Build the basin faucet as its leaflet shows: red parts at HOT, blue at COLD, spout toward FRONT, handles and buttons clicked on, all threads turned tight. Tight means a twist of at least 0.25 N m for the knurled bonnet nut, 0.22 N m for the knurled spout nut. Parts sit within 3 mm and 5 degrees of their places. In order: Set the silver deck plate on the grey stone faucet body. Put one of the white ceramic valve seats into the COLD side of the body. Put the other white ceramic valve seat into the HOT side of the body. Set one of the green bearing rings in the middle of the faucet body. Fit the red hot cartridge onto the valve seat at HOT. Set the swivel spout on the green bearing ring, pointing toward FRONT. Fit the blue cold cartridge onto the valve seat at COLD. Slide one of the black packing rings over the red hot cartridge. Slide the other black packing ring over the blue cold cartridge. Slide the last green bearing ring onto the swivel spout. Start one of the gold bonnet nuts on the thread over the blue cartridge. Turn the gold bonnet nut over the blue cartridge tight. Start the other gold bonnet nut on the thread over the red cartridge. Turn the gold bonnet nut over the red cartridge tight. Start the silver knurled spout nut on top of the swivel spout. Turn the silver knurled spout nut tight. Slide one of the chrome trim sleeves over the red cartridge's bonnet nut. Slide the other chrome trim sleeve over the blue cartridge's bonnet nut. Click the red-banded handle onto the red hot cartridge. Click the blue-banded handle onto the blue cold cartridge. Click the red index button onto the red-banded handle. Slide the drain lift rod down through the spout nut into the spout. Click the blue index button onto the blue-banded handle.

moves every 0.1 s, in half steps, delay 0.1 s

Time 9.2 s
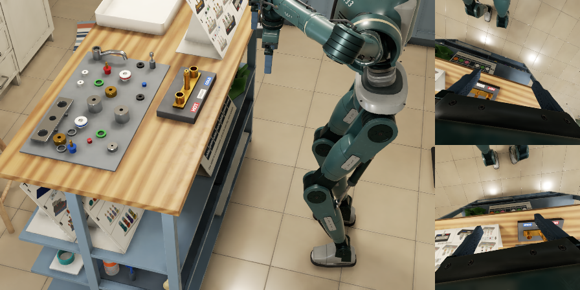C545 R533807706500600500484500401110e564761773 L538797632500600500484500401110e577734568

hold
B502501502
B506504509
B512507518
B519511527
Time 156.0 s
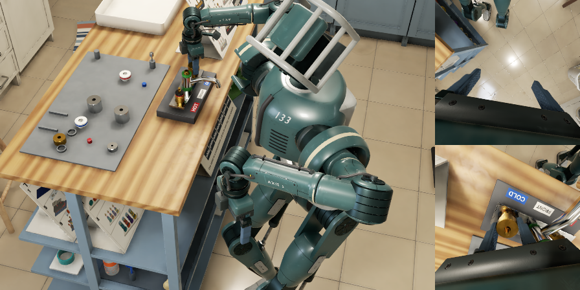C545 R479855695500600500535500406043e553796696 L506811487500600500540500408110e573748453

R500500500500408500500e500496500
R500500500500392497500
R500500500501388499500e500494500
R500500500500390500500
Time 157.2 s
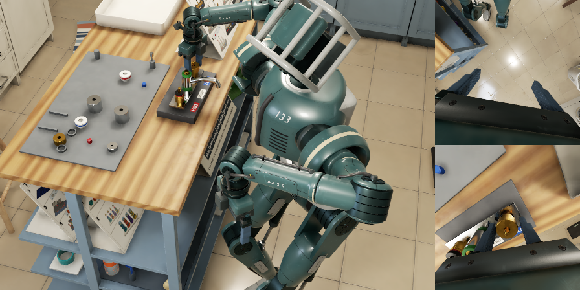C545 R479855696500600501551499586051e553792697 L506812487500600500540500408110e573748453

R500500500500388500500e499500499
R500500500500388500500
R500500500500390500500e500496500
R500500500500390500500
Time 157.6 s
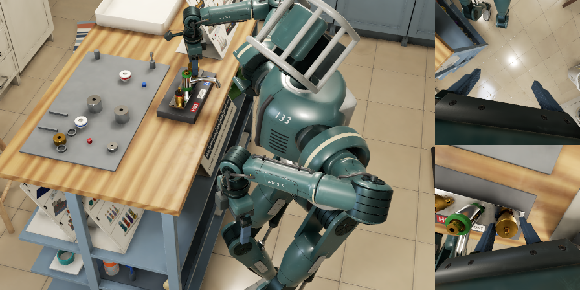C545 R479854696500600501471500596051e553791697 L506811487500600500540500408110e574748453

R500500500500390500500e500498500
R500500500501390499500
R500500500501388499500e499500501
R500500500500388500500
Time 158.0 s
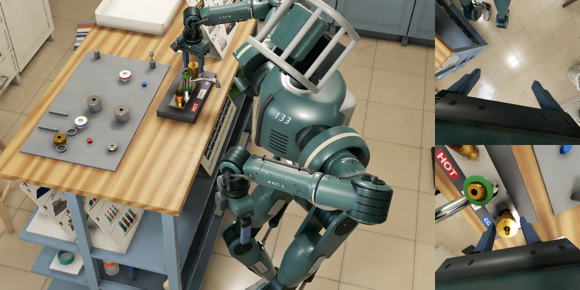C545 R479855696500600501410500544051e553790697 L506811487500600500540500408110e574748453

R500500500499390499500e500498500
R500500500500390497500
R500500500500390500500e497500500
R500500500500390500500
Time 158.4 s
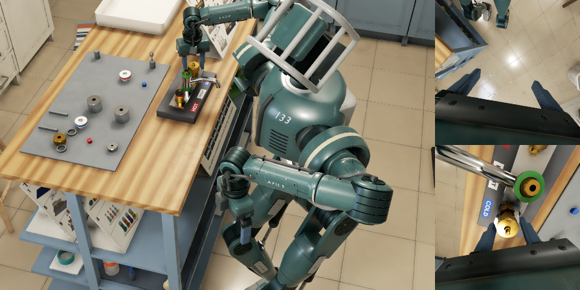C545 R479854696500600501407501463051e552789697 L506812487500600500540500408110e574748453

R500500500500392500500e500496500
R500500500500412500500
R500500500500440500483
hold
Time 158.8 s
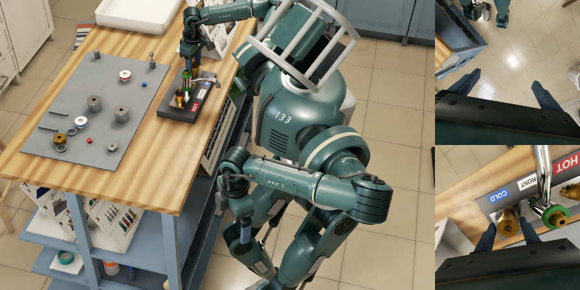C545 R479854696500600500458500409051e553788697 L506811487500600500540500408110e573748453

R500500500500504500500e497506500
R501500501501550499500e503508500
R501500501500590500500
R501500501500608500500e503502500
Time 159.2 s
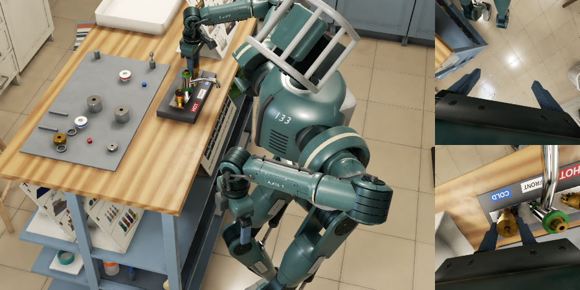C545 R479854696500600500455500411041e553789697 L506812487500600500540500408110e574748453

R501500501500612500490
R501500501500612500500e503506500
R501500501500610500500
R499500501500610500500e501506501
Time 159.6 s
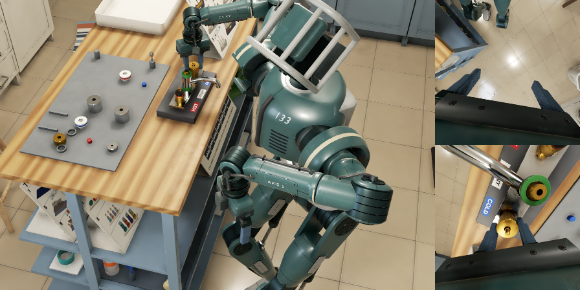C545 R479855696500600501404500472041e552789697 L506812487500600500540500408110e574748453

R499500501500612500500
R499500501501612501500e501508501
R499500501501610501500
R499500501501610501500e503506500
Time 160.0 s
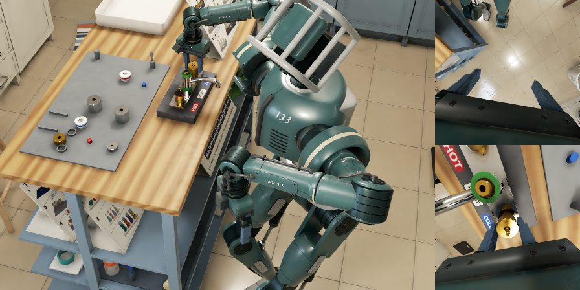C545 R479855696501600501414500551041e552790697 L506812487500600500540500408110e573748453

R499500501501610501500
R499500501501610501500e501504501
R499500501501612501500
R497500503501612501500e501508499
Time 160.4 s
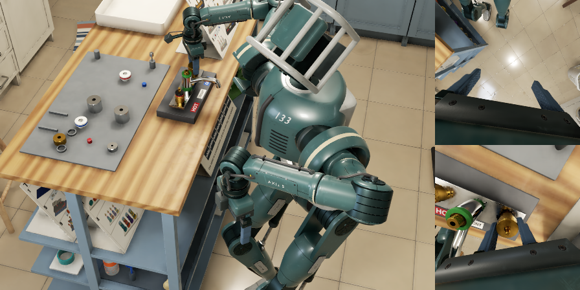C545 R479855695501600500479500598041e552791697 L506811487500600500540500408110e574748453

R497500503501610501500
R497500503501610501500e504510498
R499500504501610501500
R499500504501610501500e501508499
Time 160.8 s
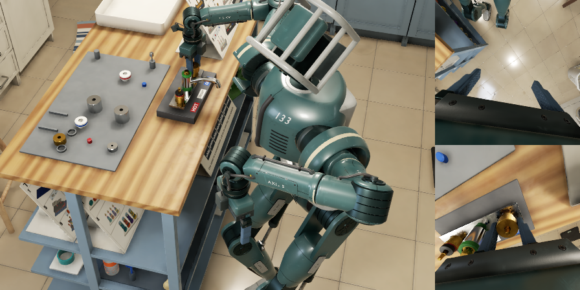C545 R479855695501600500557500582041e553792697 L506811487500600500540500408110e574748453

R499500504501612501500
R499500504503612500500e500508500
R499500504503608500500
R499500504503592500500
